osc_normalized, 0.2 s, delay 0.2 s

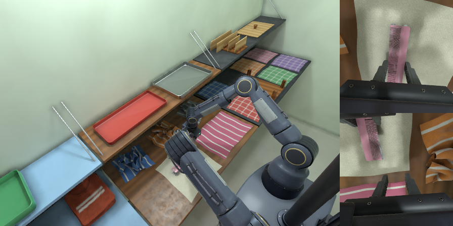R 574 -124 67, 8 0 -100, 100 1 9, 40. L 524 4 37, 1 0 -100, -100 0 -1, 39. Base. Camera 80 439 1013, 55 -47 -69, -71 -69 -10

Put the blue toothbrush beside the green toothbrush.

[0.000, 0.000, 0.000, 0.000, 0.000, 0.000, 0.27, -0.001, 0.004, -0.004, 0.000, 0.000, 0.000, 0.01, 0.000, 0.000, 0.000]
